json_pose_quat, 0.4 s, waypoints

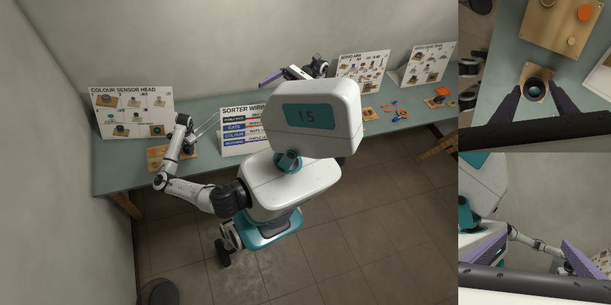R 328 -89 537, -21 98 -7, 98 20 -8, 128. L 505 231 51, 0 0 -100, 94 33 0, 66. Base. Camera -141 393 1165, 41 -29 -86, -43 -90 10
{"right": {"position": [0.328, -0.089, 0.537], "rotation": [0.548, -0.484, -0.548, -0.407], "gripper": 0.128}, "left": {"position": [0.505, 0.231, 0.051], "rotation": [0.002, 0.577, 0.817, 0.002], "gripper": 0.066}, "base": [0.000, 0.000, 0.000]}

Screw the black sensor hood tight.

{"left": {"rotation": [0.001, 0.581, 0.814, 0.001], "gripper": 0.039}}
